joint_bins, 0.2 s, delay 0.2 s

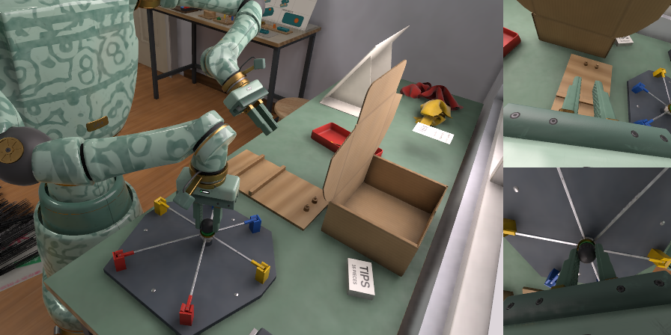R joints 64 4 -59 69 90 -123 -22, 541 -31 70, 1 0 -100, -91 -42 0, 26. L joints 81 64 -102 134 30 -83 -62, 499 249 161, 82 0 -57, 1 -100 1, 20. Torso joints 298. Base. Camera 863 -413 596, -42 68 -60, 81 58 9

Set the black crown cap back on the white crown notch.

127 129 128 130 127 130 212 1 128 128 128 128 128 128 128 46 128 128 128 128
